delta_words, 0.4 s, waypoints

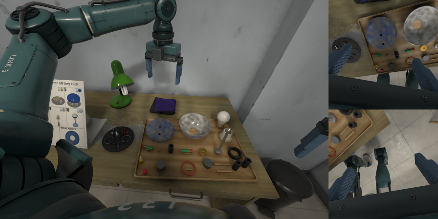R 336 234 115, 0 100 0, 88 0 -47, 110. L -4 218 452, 0 100 0, 88 0 -47, 110. Base. Head 28 40. Camera 508, 0 64 76, 100 0 0

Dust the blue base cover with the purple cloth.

R left 1 up 1 near 1 tipaway 0 L left 1 up 1 near 1 tipaway 0 B529478500
